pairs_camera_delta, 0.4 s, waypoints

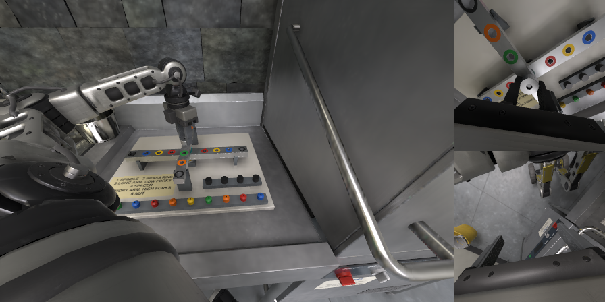R 324 179 -33, 0 79 62, -77 -40 51, 110. L -142 -42 523, 0 79 61, 73 42 -54, 33. Base. Head 40 38. Camera 418, 0 -79 -62

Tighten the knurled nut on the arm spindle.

R: position x=+0 y=+0 z=+0 | L: position x=-1 y=+0 z=+0 rotation rx=+0.0 ry=+39.8 rz=+31.1 grip=-2 | base forward=+0 left=+0 turn_left=+0.0 | head pan=-0.1 tilt=-0.1
